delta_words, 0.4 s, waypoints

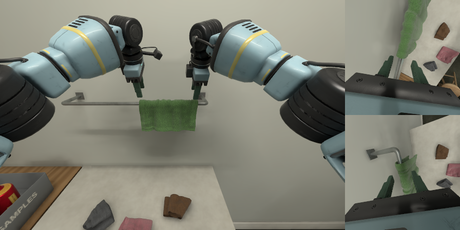R 92 129 524, -1 89 46, 1 46 -89, 48. L -130 122 524, 1 91 42, 2 42 -91, 48. Base. Head 0 24. Camera 1474, 0 41 91, 100 0 0

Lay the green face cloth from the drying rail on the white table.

R right 3 down 70 away 41 tipaway 1 cw 1 L down 73 away 38 tipaway 0
